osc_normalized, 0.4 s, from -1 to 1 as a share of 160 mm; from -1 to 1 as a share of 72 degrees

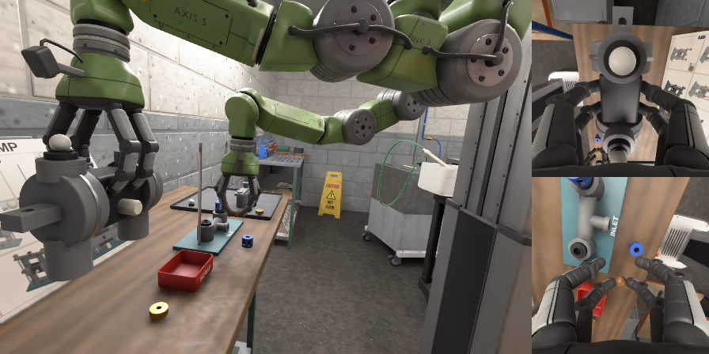R 496 3 109, 4 0 -100, -97 -23 -4, 40, tips 19 -28 146, 18 28 146, -18 16 149, -18 -15 149. L 590 343 241, 0 7 -100, 100 -3 0, 47, tips 18 31 146, 18 -32 146, -18 -32 146, -18 31 146. Base. Camera 334 648 318, 14 -97 -18, -99 -15 6

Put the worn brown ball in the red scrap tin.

[0.047, 0.577, -0.054, -0.059, -0.128, 0.409, 0.37, 0.000, 0.000, 0.000, 0.000, 0.000, 0.000, 0.000, 0.000, 0.000, 0.000, 0.000, 0.000, 0.006, 0.003, -0.004, 0.000, 0.000, 0.000, 0.50, 0.000, 0.000, 0.000, 0.000, 0.000, 0.000, 0.000, 0.000, 0.000, 0.000, 0.000, 0.000, 0.000, 0.000, 0.000]
